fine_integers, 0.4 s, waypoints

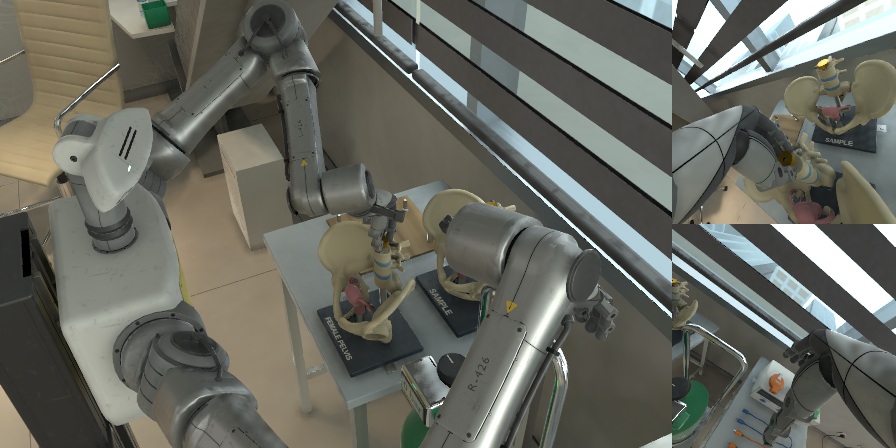R 530 -419 464, 0 0 -100, 100 0 0, 104, tips 9 -10 133, 25 112 135, 7 113 135, -11 113 131. L 521 57 249, 1 1 -100, -69 -72 -1, 20, tips 16 -33 134, 26 -68 135, 7 -69 135, -11 -47 60. Base. Camera 120 -849 1117, 25 73 -64, 93 -37 -7
53019,-41879,46390,-22187,-22190,-12,10370,876,-995,13308,2490,11223,13493,653,11267,13535,-1139,11307,13135,52087,5722,24940,-29035,11611,-7,1966,1560,-3250,13403,2583,-6753,13488,705,-6920,13517,-1069,-4691,6023,0,0,0

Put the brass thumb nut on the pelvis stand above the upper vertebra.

53049,-41773,46412,-22194,-22196,3,10370,877,-993,13308,2491,11221,13493,655,11266,13535,-1140,11305,13136,51952,5848,24832,-21166,23072,-88,454,1459,-4838,12891,2479,-6200,13337,646,-6063,13165,-1067,-4617,6056,-8,-13,-4
